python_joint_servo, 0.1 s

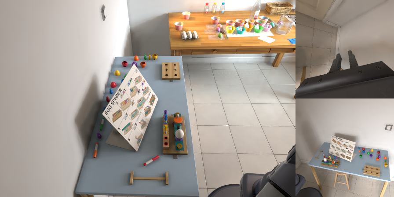R joints -41 31 93 -11 16 -72, 493 363 136, 52 38 -77, 66 40 64, 25. Torso joints 417. Base. Camera 524 372 957, 11 -71 -70, -99 -10 -5
arm.servo_j([-0.719, 0.534, 1.630, -0.191, 0.287, -1.257])
arm.gripper.move(0.025)
torso.move(0.417)
base.move(0.000, 0.000, 0.000)

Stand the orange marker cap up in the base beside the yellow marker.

arm.servo_j([-0.719, 0.534, 1.630, -0.189, 0.287, -1.258])
base.move(0.004, 0.023, -0.051)
